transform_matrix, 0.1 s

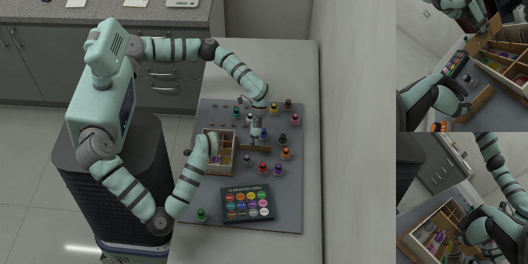R 417 -39 115, 7 7 -100, 1 100 7, 0, tips 12 33 104, 17 44 105, 3 45 105. L 564 37 76, 0 0 -100, 0 100 0, 13, tips 12 -27 104, 18 -53 106, 3 -52 105. Base. Camera 623 -1014 1482, -16 60 -78, 99 15 -9
right matrix: -0.998 0.006 0.068 0.417 0.010 0.998 0.067 -0.039 -0.067 0.068 -0.995 0.115; gripper: 0.000; thumb: 0.012 0.033 0.104; index: 0.017 0.044 0.105; middle: 0.003 0.045 0.105
left matrix: -1.000 0.004 0.002 0.564 0.004 1.000 0.000 0.037 -0.002 0.000 -1.000 0.076; gripper: 0.013; thumb: 0.012 -0.027 0.104; index: 0.018 -0.053 0.106; middle: 0.003 -0.052 0.105
base: 0.000 0.000 0.000

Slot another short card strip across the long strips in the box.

right matrix: -0.998 0.013 0.069 0.417 0.018 0.997 0.075 -0.039 -0.067 0.076 -0.995 0.107; thumb: 0.013 0.042 0.101; index: 0.017 0.038 0.103; middle: 0.003 0.041 0.103
left matrix: -1.000 0.006 0.005 0.566 0.006 1.000 0.000 0.035 -0.005 0.000 -1.000 0.059; gripper: 0.014; index: 0.018 -0.054 0.106
